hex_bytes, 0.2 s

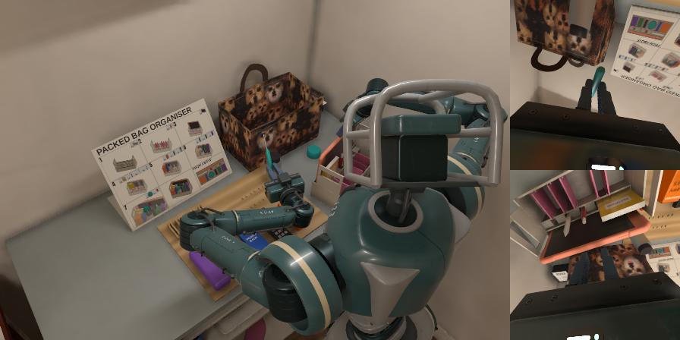R 300 869 1031, -28 93 25, -70 -2 -72, 24. L 59 896 881, -36 8 93, -93 3 -36, 12. Base. Camera 1102, 0 72 70, 100 -1 0

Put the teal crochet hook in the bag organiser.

6B4A7E7418358D992CC8971B80F78086E693846FFF800800800
